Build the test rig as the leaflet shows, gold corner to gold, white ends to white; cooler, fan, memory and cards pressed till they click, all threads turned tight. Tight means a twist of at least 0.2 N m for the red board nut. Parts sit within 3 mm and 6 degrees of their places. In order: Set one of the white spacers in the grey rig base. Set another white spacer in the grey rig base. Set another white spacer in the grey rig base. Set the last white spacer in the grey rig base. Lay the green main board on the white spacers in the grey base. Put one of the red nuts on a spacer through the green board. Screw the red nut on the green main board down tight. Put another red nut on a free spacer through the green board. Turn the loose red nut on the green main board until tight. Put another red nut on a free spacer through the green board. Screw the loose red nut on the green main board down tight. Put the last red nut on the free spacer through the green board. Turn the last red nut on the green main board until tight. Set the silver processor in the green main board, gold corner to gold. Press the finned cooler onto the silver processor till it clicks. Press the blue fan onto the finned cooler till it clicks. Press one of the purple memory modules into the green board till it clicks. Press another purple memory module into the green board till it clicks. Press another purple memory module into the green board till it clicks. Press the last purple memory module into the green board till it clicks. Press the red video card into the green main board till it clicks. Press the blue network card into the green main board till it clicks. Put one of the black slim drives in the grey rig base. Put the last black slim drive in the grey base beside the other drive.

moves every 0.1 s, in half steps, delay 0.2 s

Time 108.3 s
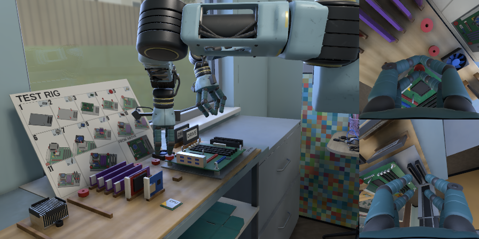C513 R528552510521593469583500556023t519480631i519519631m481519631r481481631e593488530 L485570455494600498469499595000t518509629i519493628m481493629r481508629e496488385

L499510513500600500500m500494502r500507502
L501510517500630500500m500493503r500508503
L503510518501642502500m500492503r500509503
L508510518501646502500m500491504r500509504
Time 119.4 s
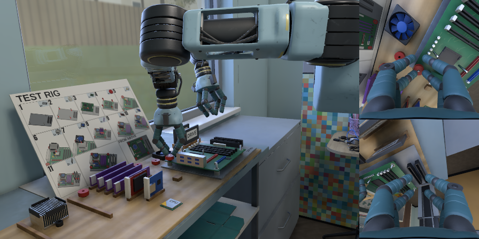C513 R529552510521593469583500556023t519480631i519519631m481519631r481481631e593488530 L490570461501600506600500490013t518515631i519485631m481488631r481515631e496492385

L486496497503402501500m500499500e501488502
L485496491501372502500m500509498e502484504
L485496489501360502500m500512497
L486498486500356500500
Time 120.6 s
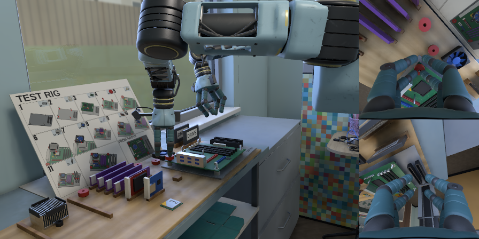C513 R528552510521593469583500556023t519480631i519519631m481519631r481481631e593488530 L485570455494600499472499596009t518513631i519488631m481488631r481511630e496488385

L498512512500594500500r500505502
L501510517500628500500r500506502
L503510518501642502500m500499500r500507503
L508510518501648502500
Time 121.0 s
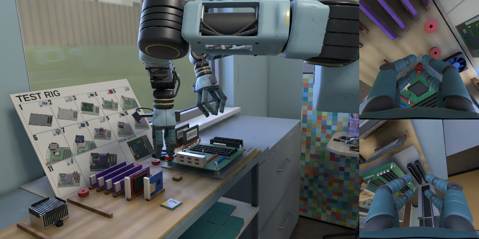C513 R529552510521593469583500556023t519480631i519519631m481519631r481481631e593488530 L485570456494600500491500600010t518513631i519487631m481487631r481510629e496489385

L513510516501650502500r500508503e500512504
L517510515501650502500r500509504e500508506
L520510511501650502500
L522510506501650502500m500499501r500510504
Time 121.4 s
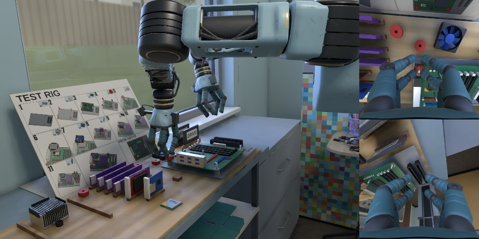C513 R528552510521593469583500556023t519480631i519519631m481519631r481481631e593488530 L486570460496600505567499574010t518513631i519487631m481487631r481510629e496490385

L522510502501636502500
L516510498500594500500m500499501r500511505
hold
L504510494502520499500r500512505
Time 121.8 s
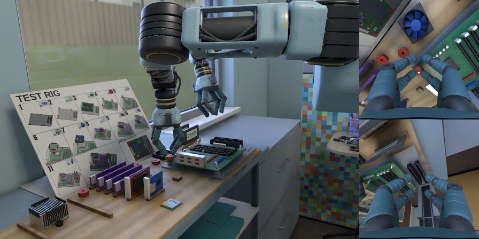C513 R529552510521593469583500556023t519480631i519519631m481519631r481481631e593488530 L489570462500600506600500498010t518513631i519487631m481487631r481511630e496491386

Lm500499500
Lr500513504
Lt500502500i500498500m500498500r500515504
L501496493500496500500t500503500i500496500m500497500r500518504
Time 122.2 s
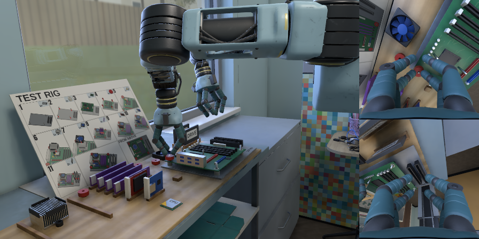C513 R529552510521593469583500556023t519480631i519519631m481519631r481481631e593488530 L490570462501600507600500490010t518513631i519487631m481486632r481511630e496492385

L503476497498488501500t500503500r500519504
L501466497498456501500r500514503
L500466500498418501500r500497499
L499480498497384499500r500491498e503480507
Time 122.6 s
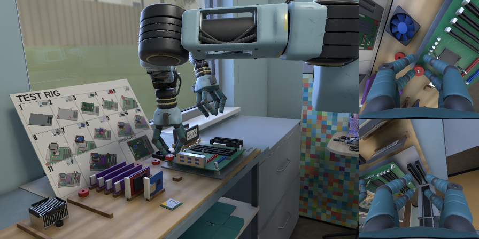C513 R528552510521593469583500556023t519480631i519519631m481519631r481481631e593488530 L490568461501600506600499495016t518516631i519484631m481483632r481526634e496490385

L497490497497366499500r500490498
L496496495497358497500r500494498
L495500493497356497500
L497500493497356497500
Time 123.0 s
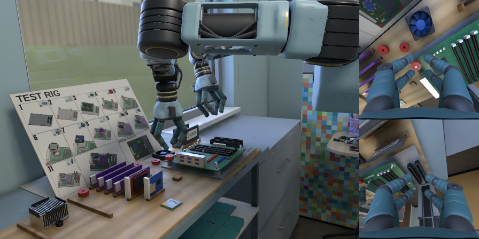C513 R528552510521593469583500556023t519480631i519519631m481519631r481481631e593488530 L489565461498600504577499564017t518517631i519483631m481483632r481518632e497487386

L497498493497354497500
L498498494498354496500e504492514
L496498495500354496500
L495500493501354497500
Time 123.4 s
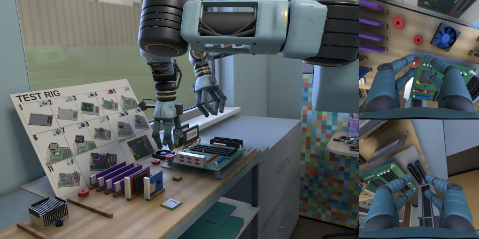C513 R528552510521593469583500556023t519480631i519519631m481519631r481481631e593488530 L488565460498600501515500599017t518517631i519483631m481483632r481517631e497486387

L495498493501356497500
L497500493501354497500
L497500493503354497500
L497500493504354498500e501488497
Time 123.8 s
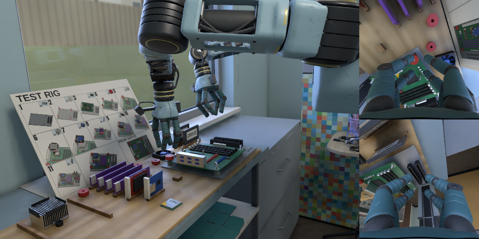C513 R528552510521593469583500556023t519480631i519519631m481519631r481481631e593488530 L487565460500600500437499578017t518517631i519483631m481483632r481517631e497485387

L495500493504356498500e502484495
L495498493504356498500
L497498493504354500500
L497498493503354501500
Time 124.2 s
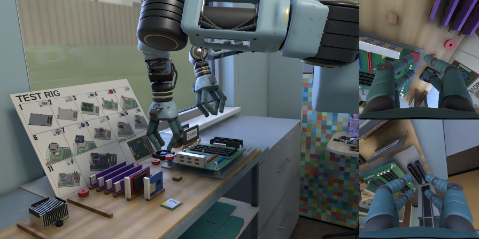C513 R528552510521593469583500556023t519480631i519519631m481519631r481481631e593488530 L486565459500600503400500506017t518517631i519483631m481483632r481517631e497483386

L497498493503354503500
L497500493503356503500
L498502494503360503500e507482517
L498510496502382504500
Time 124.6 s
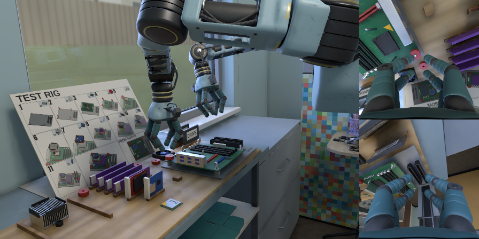C513 R528552510521593469583500556023t519480631i519519631m481519631r481481631e593488530 L486565458496600503428499430017t518517631i519483631m481483632r481517631e498480386

L501522497501416502500e514478533
L499520498501450502500e514478533
L499514498e512480523
Le505492513
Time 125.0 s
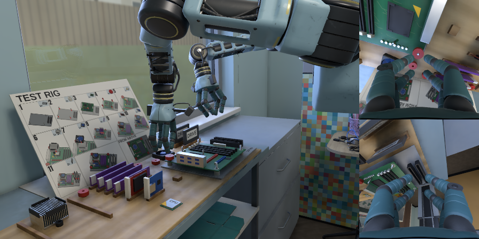C513 R528552510521593469583500556023t519480631i519519631m481519631r481481631e593488530 L485567457494600501483500402017t518517631i519483631m481483632r481517631e500477390

hold
hold
L499504498500498500500
L499510498
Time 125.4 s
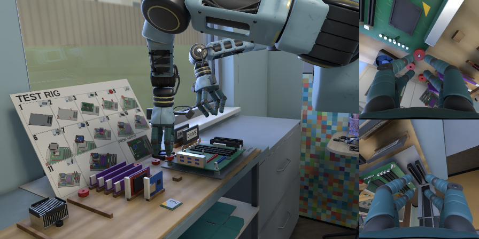C513 R528552510521593469583500556023t519480631i519519631m481519631r481481631e593488530 L485568457493600501489500401017t518517631i519483631m481483632r481517631e500475391

L499514498
L502514499
L502510499
hold
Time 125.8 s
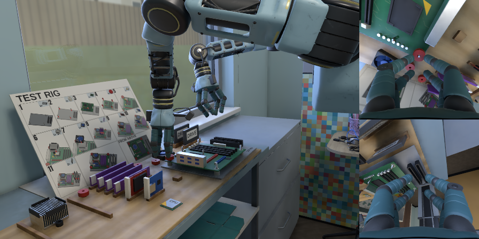C513 R528552510521593469583500556023t519480631i519519631m481519631r481481631e593488530 L484570457493600500490500400017t518517631i519483631m481483632r481517631e500476392

hold
Lm500506500r500495500
hold
Lm500506499r500495500
Lm500506499r500494500
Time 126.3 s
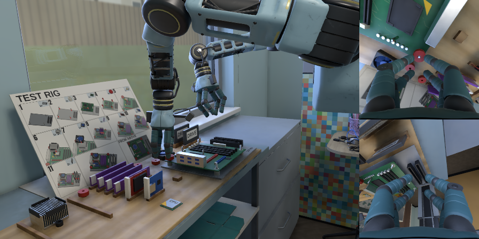C513 R528552510521593469583500556023t519480631i519519631m481519631r481481631e593488530 L484570457493600500490500400017t518517631i519483631m481485632r481515631e500477392

Lm500506500r500495500
Lm500505500r500495500
Lm500505500r500494500
Lt500494498i500508497m500508496r500492496
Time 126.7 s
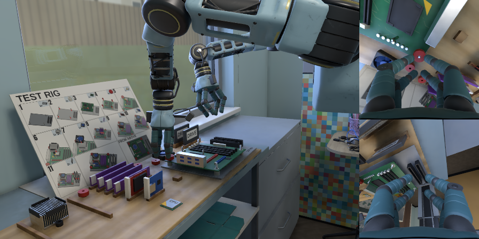C513 R528552510521593469583500556023t519480631i519519631m481519631r481481631e593488530 L484570457493600500490500400017t518517631i519483631m481492631r481509631e500477392

L501504497501502502500
L502504499501514502500t500493498i500509497m500507496r500493496
L503504503501530502500i500509497m500508496r500492496
L502506506500540500500t500495499i500508498m500509496r500490496
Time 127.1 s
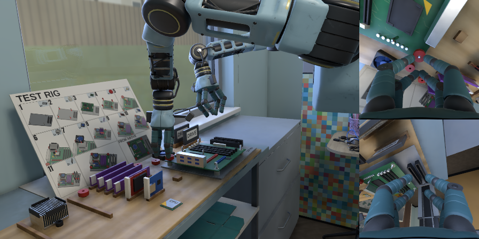C513 R528552510521593469583500556023t519480631i519519631m481519631r481481631e593488530 L484570457493600501489500401012t518515630i519486629m481494630r481507630e500476392

L502506506500546500500t500494498i500510497m500510495r500489495
L502506506500546500500i500511496m500511494r500488494
L504506505500546500500t500493498i500512496m500513494r500487494
L504506505500548500500t500492497i500513495m500514493r500486493
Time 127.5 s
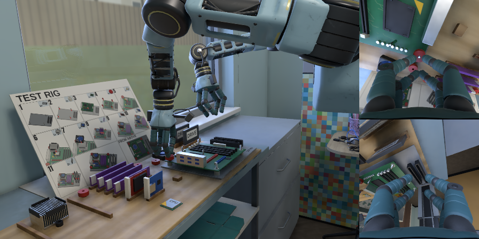C513 R529552510521593469583500556023t519480631i519519631m481519631r481481631e593488530 L485570458494600502468500405009t519513630i519487629m481494630r481506630e500478392

L506506504501548502500t499491496i500514494m500515492r500485492
L505506502501548502500t499490496i500515493m500516491r500484491e492524490
L505506502501546502500i500516493m500517491r500482491
L505506502500546500500t500489496i500517493m500518490r500481490
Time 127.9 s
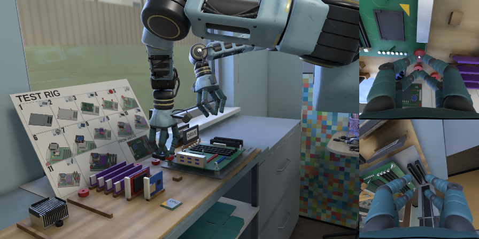C513 R529552510521593469583500556023t519480631i519519631m481519631r481481631e593488530 L485570459494600504445500417008t519512630i519488629m481495630r481506630e499479391

L505506502502548499500t500488495i500518492m500519489r500480489
L505506502502548499500i500519491m500520488r500479488
L505506502500546500500t499487494i500520490m500522487r500478487
L504506500501534502500t499486494i500522489m500523486r500477486
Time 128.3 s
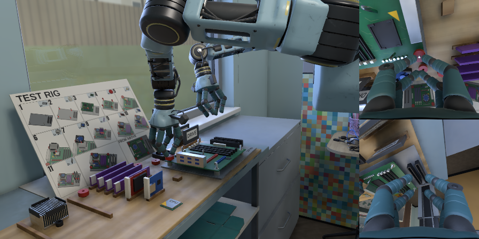C513 R529552510521593469583500556023t519480631i519519631m481519631r481481631e593488530 L486570460496600505425500434008t519512630i519488630m481495630r481505630e498482389

hold
Lt499485493i500524487m500525484r500475484
Lt499484492i500525486r500474483
L501506497500502500500t499483491i500526485m500526482r500473482
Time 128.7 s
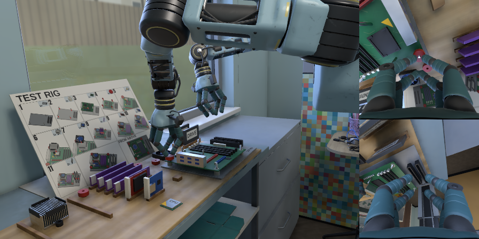C513 R529552510521593469583500556023t519480631i519519631m481519631r481481631e593488530 L487570461496600506415500448008t519512630i519488630m481495630r481505630e498482389

Lt499482491i500527484m500527481r500473481
Li500528483m500528480r500472480
L501506497501508502500t499481490i500529482m500529479r500471479
L504506498501522502500t499480490i500530482m500530479r500470479
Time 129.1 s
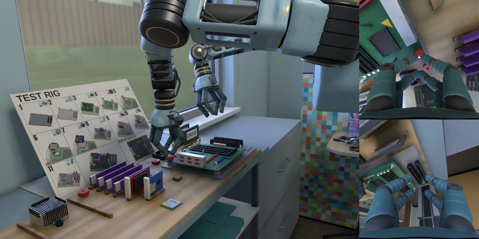C513 R529552510521593469583500556023t519480631i519519631m481519631r481481631e593488530 L487570461497600506415500448008t519512629i519488630m481495630r481505630e498482389

L504506500500532500500t499479489i500531480m500531477r500469477
L504506500500540500500
L506506500500542500500t499478488i500533479m500532475r500467475
L506506500501544502500i500534477m500533474r500467474
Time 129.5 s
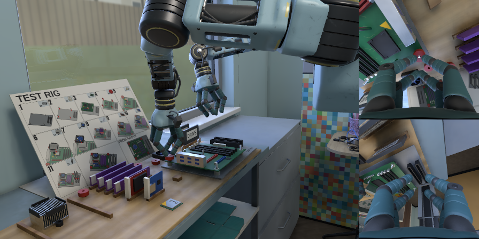C513 R529552510521593469583500556023t519480631i519519631m481519631r481481631e593488530 L487570461498600506408500460008t519512629i519488630m481495630r481505630e498483389

L506506500501544502500t499477487m500534473r500466473
L506506500503544501500t499476486i500535475m500535472r500465472
L506506498502544499500i500536475m500535471r500464471
L506506498500544500500t499475485i500537473m500536470r500464469
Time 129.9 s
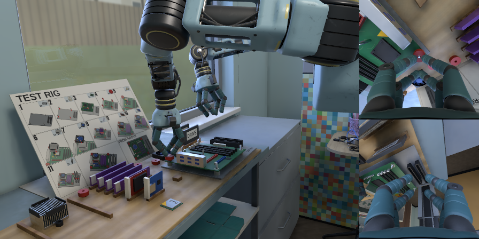C513 R529552510521593469583500556023t519480631i519519631m481519631r481481631e593488530 L488570461499600506402500479008t519512629i519488630m481495630r481505630e498484388

L506506498500536500500t499474484i500538472m500537468r500463468
L504506498501524502500
hold
L501506497
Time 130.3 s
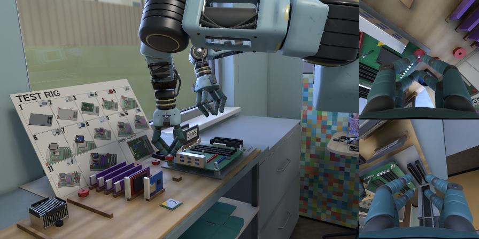C513 R529552510521593469583500556023t519480631i519519631m481519631r481481631e593488530 L489570462501600507400500500008t519512629i519488630m481496630r481505630e497485388

hold
hold
L500500500500500500500
hold
hold
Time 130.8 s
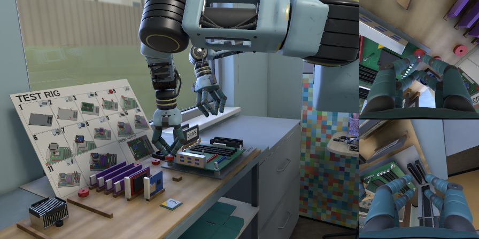C513 R529552510521593469583500556023t519480631i519519631m481519631r481481631e593488530 L489570462500600507400500503008t519512629i519488630m481496630r481505630e497485388

hold
L502498499500500500500
hold
Lm500536468r500464468
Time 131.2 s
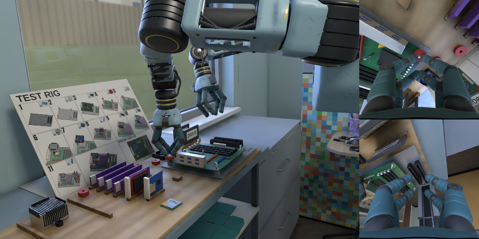C513 R528552510521593469583500556023t519480631i519519631m481519631r481481631e593488530 L489570462501600506400501502008t519512629i519488630m481496630r481505630e497485388

Lm500535468r500465468
L502498499500500500500
Lm500534469r500466469
Lm500533469r500467469
Lm500532469
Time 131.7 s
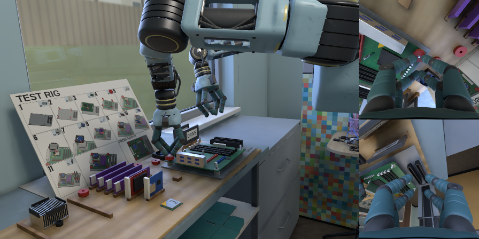C513 R528552510521593469583500556023t519480631i519519631m481519631r481481631e593488530 L489570461501600506400501501008t519512629i519488630m481496629r481505629e497485388

Lm500531470r500468470
Lt500480489i500531480m500523480r500476480
Lt500492497i500514494m500503496r500497496
Lt500503501i500498501m500484503r500516503
Lt499505501i500495501m500481504r500519504
Lt499506502i500494502
Li500495501m500491502r500509502
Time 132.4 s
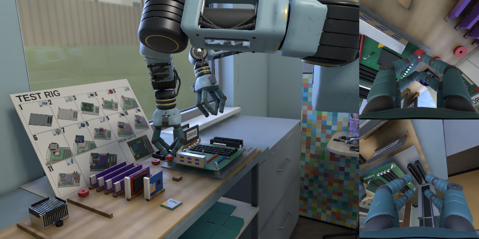C513 R528552510521593469583500556023t519480631i519519631m481519631r481481631e593488530 L489570462501600506400501501010t519513630i519487630m481486629r481514629e497485388

Lt500500501i500501500m500496500r500503500
Lt500487495i500519492m500516494r500483493
Lt500499500i500499500m500499501r500500501
Li500496501m500500501r500500501
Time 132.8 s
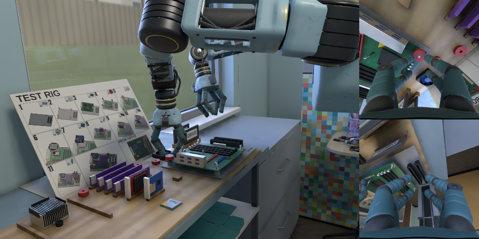C513 R528552510521593469583500556023t519480631i519519631m481519631r481481631e593488530 L489570462501600506400501501017t518517631i519484631m481477630r481522631e497485388

L501492497500502500500t500502501i500499501m500495503
L499476498502504499500t500504501i500497501m500500501r500501501
L488466496504518498500t500510500i500491500m500494500r500506500
L467470494504548498500m500495500r500506500
